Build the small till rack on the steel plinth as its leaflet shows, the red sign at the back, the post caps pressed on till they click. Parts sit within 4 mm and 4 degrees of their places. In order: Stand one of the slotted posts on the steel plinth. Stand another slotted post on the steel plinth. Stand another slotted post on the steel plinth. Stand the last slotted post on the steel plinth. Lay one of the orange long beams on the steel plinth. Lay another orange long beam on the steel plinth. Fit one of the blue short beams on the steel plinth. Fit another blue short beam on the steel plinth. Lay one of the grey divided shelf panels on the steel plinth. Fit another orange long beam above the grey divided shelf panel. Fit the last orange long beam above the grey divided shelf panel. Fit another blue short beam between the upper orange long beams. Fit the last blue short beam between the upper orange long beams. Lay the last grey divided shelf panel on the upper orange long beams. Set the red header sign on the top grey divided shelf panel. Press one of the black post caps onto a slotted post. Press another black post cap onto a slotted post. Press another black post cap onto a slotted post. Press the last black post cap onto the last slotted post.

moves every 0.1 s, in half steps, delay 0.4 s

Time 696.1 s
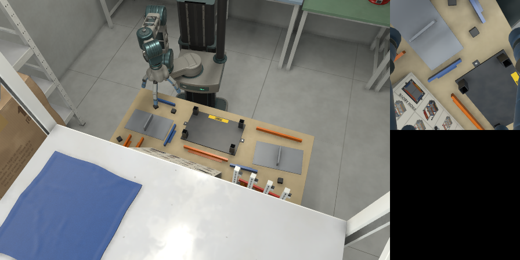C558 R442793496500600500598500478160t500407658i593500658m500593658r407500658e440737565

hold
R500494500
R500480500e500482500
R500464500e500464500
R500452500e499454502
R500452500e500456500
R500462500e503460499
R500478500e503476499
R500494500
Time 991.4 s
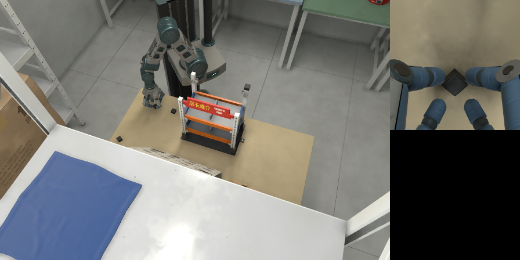C558 R422862523500600500442500581041t500470657i530500657m500530658r471500658e458733531

R500500500
hold
Rt500504500i495500500m500494500r505500500
hold
Rt500504500m500494500r505500500
Rt500504500i495500500m500494500r505500500
Rt500504500i495500500m500494500r505500500
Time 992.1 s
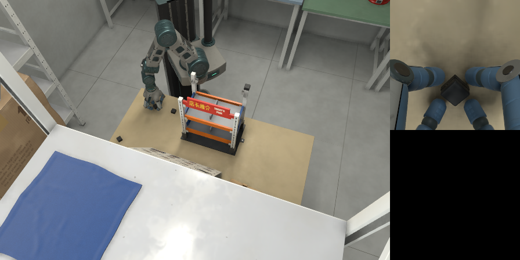C558 R423866523500600500442500581041t500470657i530500657m500530658r471500658e454736530

Rt500504500m500494500r505500500
Rt500504500i495500500m500494500r505500500
Rt500499500i499500500m500498499r501500500
Rt500508496i487500494m500486493r513500493
Rt500516491i475500486m500474484r525500485
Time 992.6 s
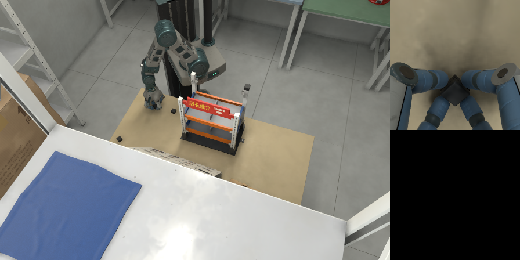C558 R423866523500600500441500581027t500476657i523500657m500522658r477500658e454736530

Rt500522488i467500479m500467478r533500478
hold
R500498500r531500480
R500486500
R500474500
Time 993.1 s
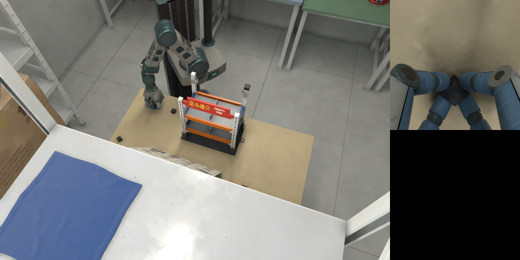C558 R423866523500600500441500581020t500479656i520500657m500518657r481500657e454736530

R500470500
R500476500
R500486500
hold
hold
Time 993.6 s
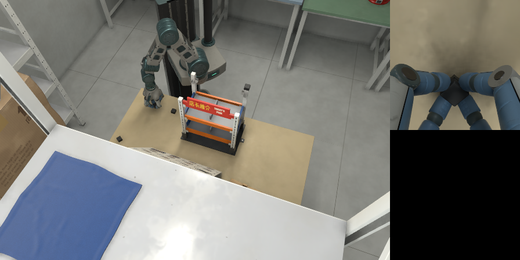C558 R423862523500600500441500581019t500479656i520500657m500518657r481500657e457735531

hold
R511472491
R524440482
R535416475
R542406473501498498500
R543400471
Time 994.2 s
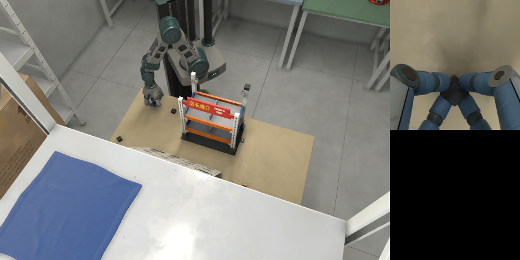C558 R423860523500600500441500581019t500479656i520500657m500518657r481500657e459733531

R545398472501498498500
R545400472498496499500
R546400473499494497500
R546398473501494498500
R548398474501494498500
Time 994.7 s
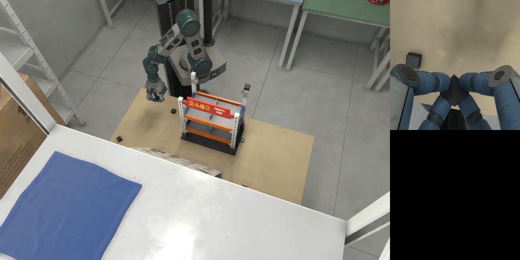C558 R432838517500600500441500581019t500479656i520500657m500518657r481500657e484726536

R551400476501490498500
R555400479501486498500
R561402483501480498500
R567404489501474498500
R570410498499466497500
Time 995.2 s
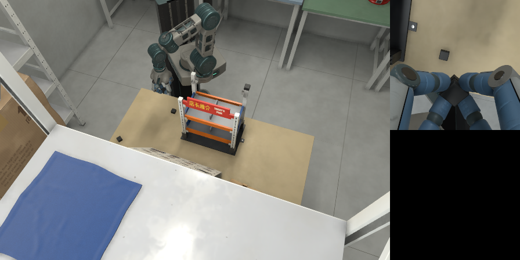C558 R444810509499600500437500578019t500479656i520500657m500518657r481500657e504726545

R577416507501460498500e534504532
R585422513501460498500e534500536
R590434512501466498500t500519490i468500479
R583460504501474498500
R566486498503482499500
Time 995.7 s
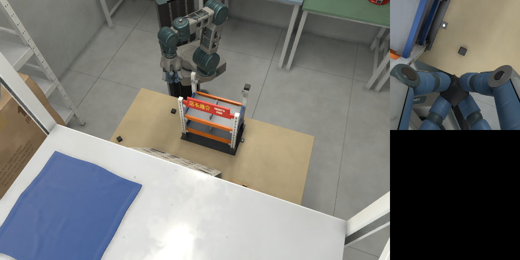C558 R461785506499600499422500563019t500479656i520500657m500518657r481500657e514728555

R540506498501490498500
R516516498
R501514498
hold
hold
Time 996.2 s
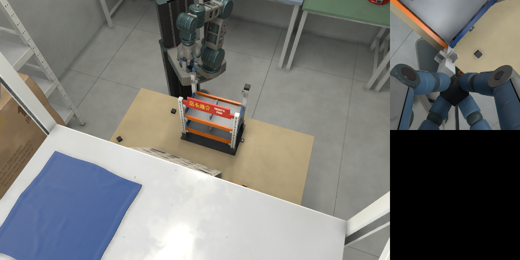C558 R482771508499600500408499539019t500479656i520500657m500518657r481500657e520728566

hold
R500506500
R501512498502498501500
R500514500
R498512499
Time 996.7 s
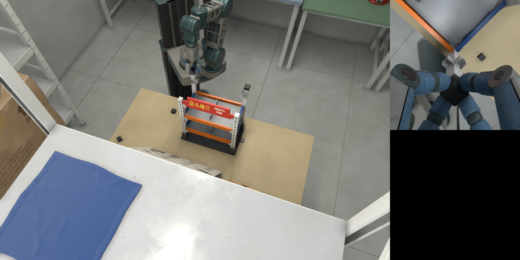C558 R484773508499600500407499537019t500479656i520500657m500518657r481500657e520729567

R498510499
R500510500
R500508500
R500506500
hold
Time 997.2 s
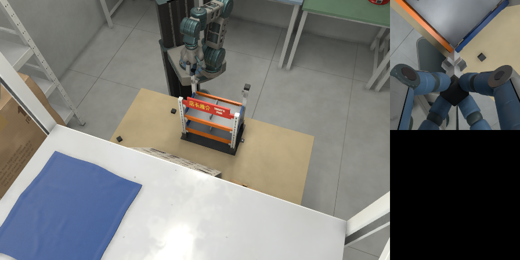C558 R484776508499600501407499536019t500479656i520500657m500518657r481500657e521729567

hold
hold
R500508500
R500516500
R500518500
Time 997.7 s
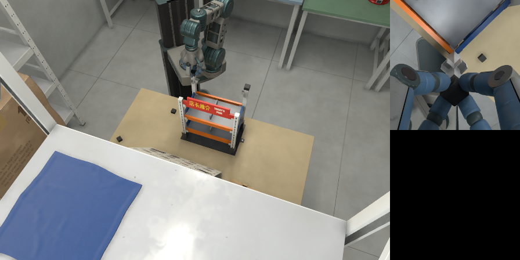C558 R484778508499600501407499536019t500479656i520500657m500518657r481500657e521729567

R500520500500500500500
R500520500
R501518498
R501510498
R500502500
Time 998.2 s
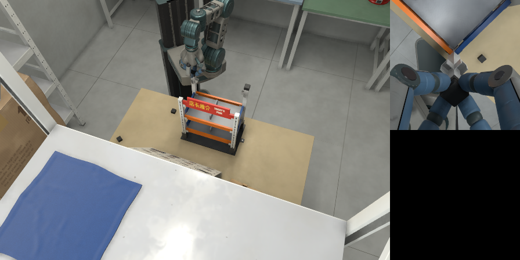C558 R484779508499600500407499537019t500479656i519500657m500518657r481500657e521729567

R500494500
R500486500
R500486500
hold
hold
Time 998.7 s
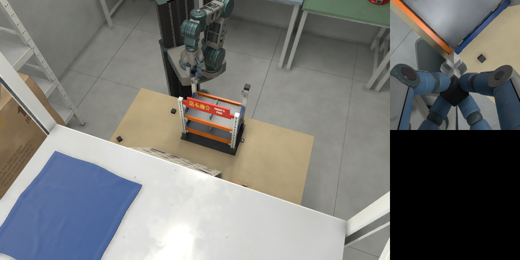C558 R484779508499600500407499537019t500479656i520500657m500518657r481500657e521729568

hold
R500504500
R500510500
hold
hold
R500500500
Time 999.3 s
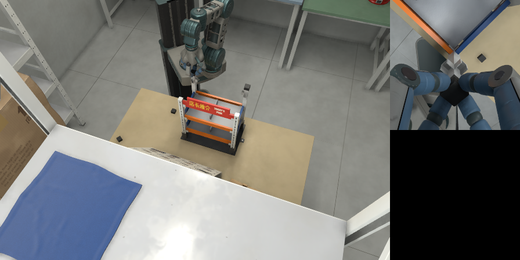C558 R484777508499600500407499536019t500479656i520500657m500518657r481500657e521729567

hold
Rt500515492i476500486m500475485r525500485
Rt500505498i491500496m500491496r509500496
R500498500t500499500i501500500m500501500r499500500
R500496500t500497500i503500500m500503500r497500500
R500494500t500495500i505500500m500505500r495500500
R500484500t500491500i508500499m500511499r490500499
R498472499t500493501i508500500m500510500r491500500
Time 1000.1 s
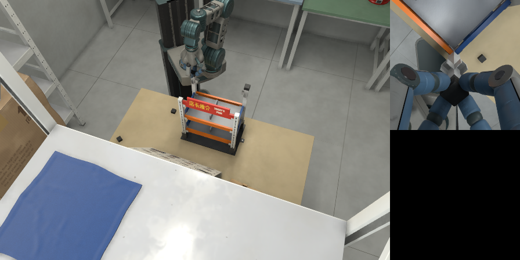C558 R484779508499600500407499537021t500479656i520500657m500518657r481500657e521729568

R490466486t500497501i505500500m500507500r494500500
R478466469i502500501
R456476443500500500500
R441490423
R428514412498500499500
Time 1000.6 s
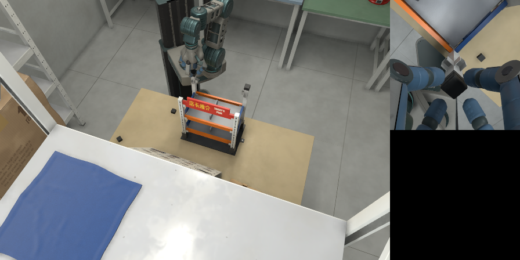C558 R484774507499600500407499536040t500469657i529500657m500529657r471500657e521729567

R423536413
R420554436497498501500
R420566462494498501500
R429574492e487506477
R443580513494500501500e499508490
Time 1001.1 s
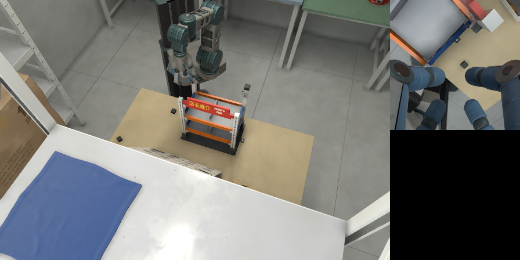C558 R470772489499600500407499536041t500470657i530500658m500530657r470500657e509726551

R463590531e506502509
R473600542
R482608546498500503500
R495608552
R500608555
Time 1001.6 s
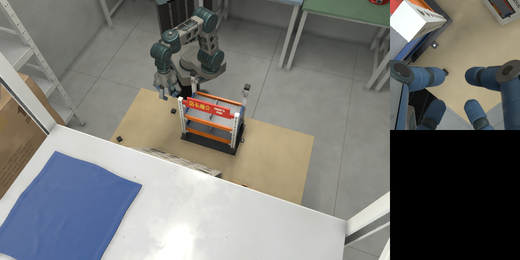C558 R452791484500600497407501536041t500470657i530500658m500530657r470500657e500727539

R501610553
R503610554
R507606555
R507604555499500502500
R508600550
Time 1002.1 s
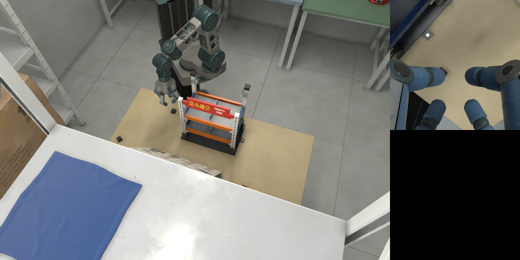C558 R449820497499600496407500536041t500470657i530500658m500530657r470500657e501726542

R507578540
R506552528e474514495
R503526514
hold
hold
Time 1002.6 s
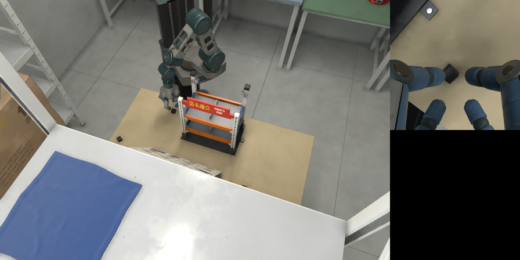C558 R450848511498600496407500536041t500470657i530500658m500530657r470500657e493728539

hold
R500520500498500499500i499500500m500499500
R498542499r501500500
R498550499
R501546498
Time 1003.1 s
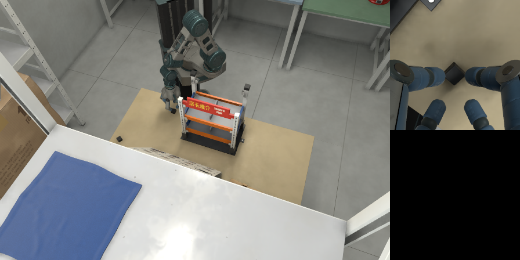C558 R450853513498600496407500536041t500470657i530500658m500530657r470500657e489730538

R501534498
R498520499
R498510499
hold
hold
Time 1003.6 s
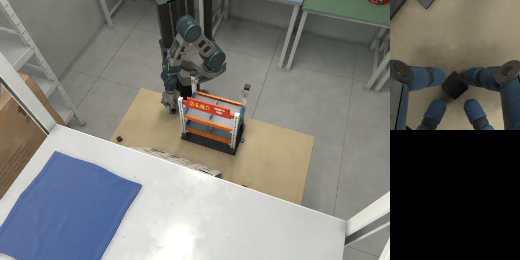C558 R451864513499600495407501536040t500470657i529500658m500530657r471500657e481734534

hold
Rt500505500i495500500m500495500r504500500
hold
Ri495500500
Rt500505500i495500500m500495500r504500501
Rt500505500i495500500m500495500r504500501
Ri495500500r504500500
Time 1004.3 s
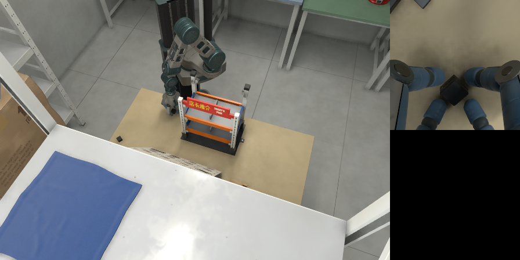C558 R450865513498600495407500536039t500471657i528500658m500529657r471500657e479736532

Rt500505500i495500500m500495500r505500500
Rt500499500i499500500m500500499r506500500
Rt500504498i493500497m500494497r506500497
Rt500512493i480500489m500481490r519500490
Rt500517491i474500485m500475486r524500485
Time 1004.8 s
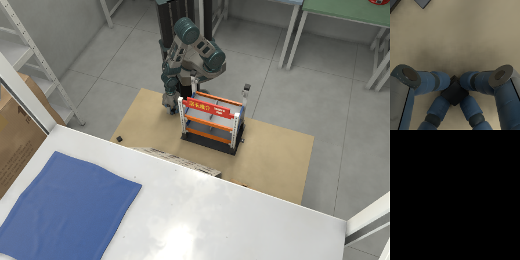C558 R450865513498600495407500536024t500479657i521500658m500522658r477500658e479736532

Rm500476487
Rt500514493i476500486r523500487
hold
R500498500
R500486500
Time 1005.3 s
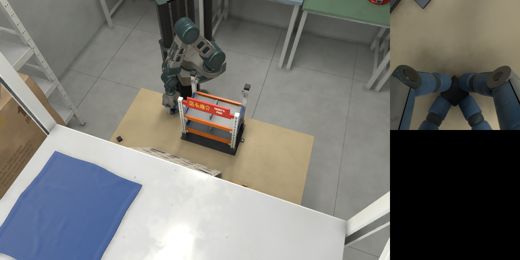C558 R450865513498600495407500536020t500481656i519500657m500520657r480500657e479736532

R502474501
R502470501
R500474500
R500486500
hold
hold
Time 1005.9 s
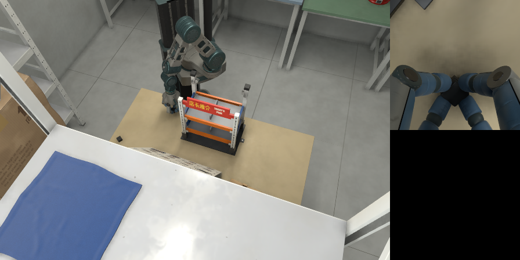C558 R450863513498600495407500536020t500481656i519500657m500520657r480500657e481734534

hold
R499484497502484501500
R501464496504466501500
R502436494506456499500t500515492i475500485m501476486r524500486
R501412491504450498500t500517491i472500482m501473484r527500483
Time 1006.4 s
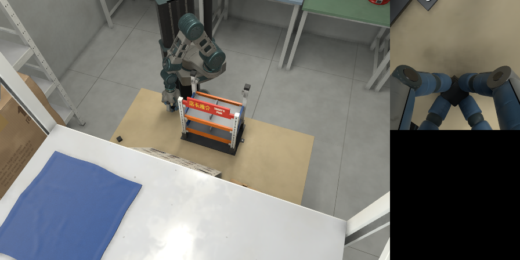C558 R450859513498600495407500536020t500481656i519500657m500520657r480500657e484732535

R500398488503450499500t500519490i469500480m501470482r530500481
R500392488503454499500t500520489i468500478m501468480r532500479
R502390487503456499500i468500479
R503390485503458499500m501469480
R504390483503458499500
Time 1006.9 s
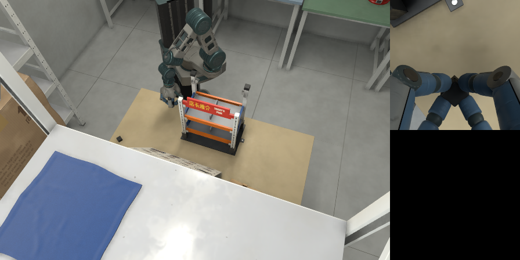C558 R451843511500600497400500501020t500481656i519500657m500520657r480500657e493729540

R505390482503460499500
R506390480501460498500
R508390477501460498500
R510390471501460498500
R513392463503460499500
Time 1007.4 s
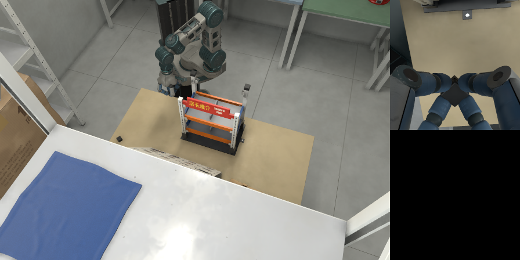C558 R451814508499600499408499462019t500481656i518500657m500519657r480500657e507726548

R517404452501460498500
R519418443501462498500
R520430429500462500500
R524442416498462499500
R538452405498466496500
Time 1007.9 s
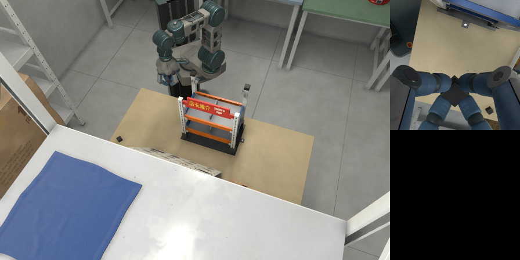C558 R455784500500600500428500431019t500481656i519500657m500520657r480500657e509726549

R549460403499472494500
R548476419497478493500
R538492439496484492500
R522506467496490495500
R506516487
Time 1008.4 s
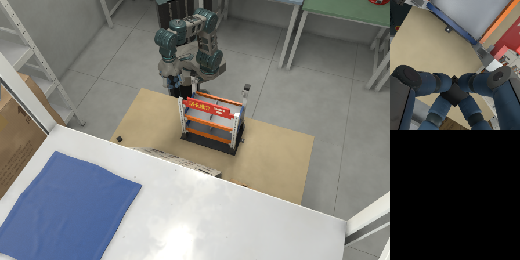C558 R463767479501600500455500411019t500481656i519500657m500520657r480500657e500726538

R501514498
R500506500
hold
hold
Rt500518491i503500499r496500499
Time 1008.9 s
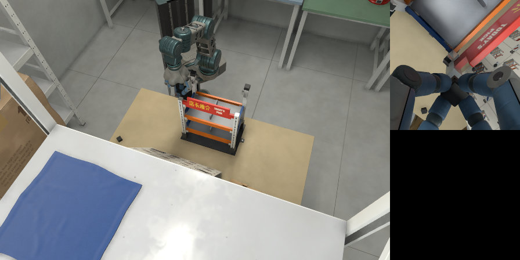C558 R469767468504600499465500406019t500481656i519500657m500520657r480500657e497728529

Ri506500500r493500500
Ri514500504r486500504
Ri513500504r487500504
Ri514500504r486500504
Ri514500503r486500503
Ri514500502r486500502
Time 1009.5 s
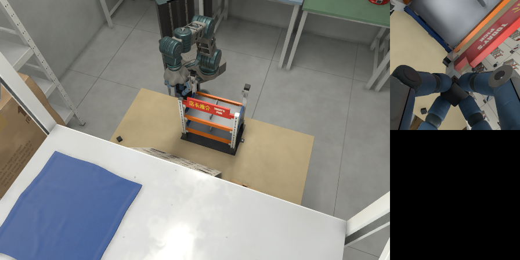C558 R469768468504600498465500406019t500481656i521500657m500519657r477500656e498728529

Ri514500502r486500502
Ri514500501r486500501
Ri514500501r486500501
Ri514500500r486500500
hold
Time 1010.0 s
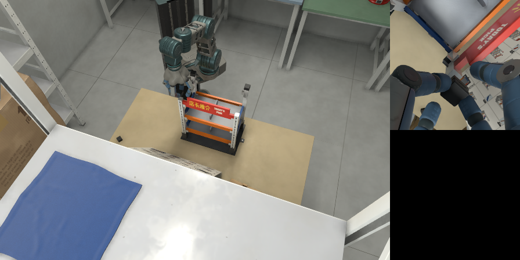C558 R469768468504600498465500406019t500481656i541500662m500519656r458500662e498728529

Ri505500498r495500498
Ri515500498r486500498
Ri514500498r486500498
Ri514500498r486500498
Ri514500497r486500497
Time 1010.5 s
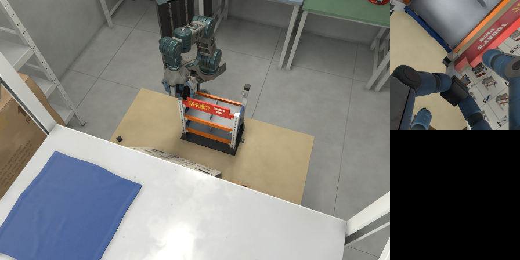C558 R469768468504600498465500406019t500481656i560500663m500519656r438500663e498728529

Ri514500496r486500496
Ri514500496r486500496
Ri514500495r486500495
Ri514500495r486500495
Ri514500494r486500494
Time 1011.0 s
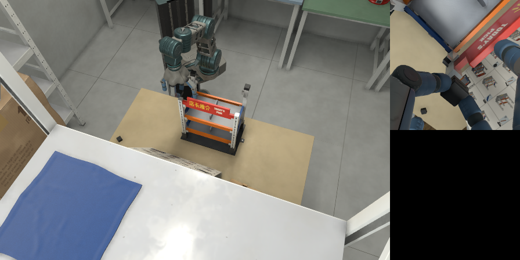C558 R469768468504600498465500406019t500481656i576500660m500519656r422500660e498728529

hold
hold
Ri504500499r493500497
Ri513500492r487500492
Ri513500492r487500492
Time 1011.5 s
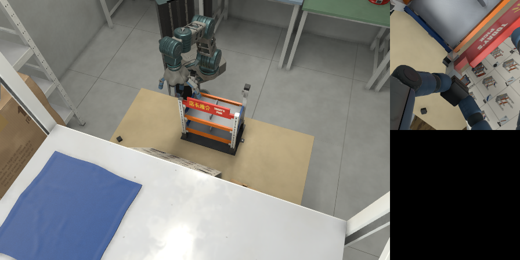C558 R469768468504600498465500406019t500481656i597500654m500519656r402500654e498728529

Ri513500492r488500491
Rr490500493
Ri505500497r492500494
Ri505500496
Ri505500496r495500496
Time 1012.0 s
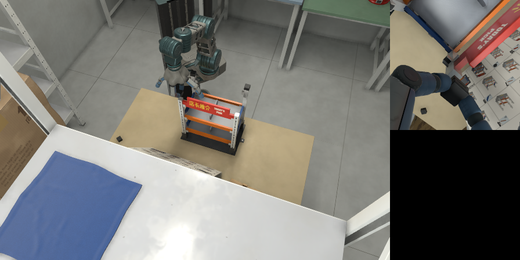C558 R469768468504600498465500406019t500481656i610500647m500519656r387500646e498728529

hold
hold
R500514500
R500526500
R500530500
R500528500
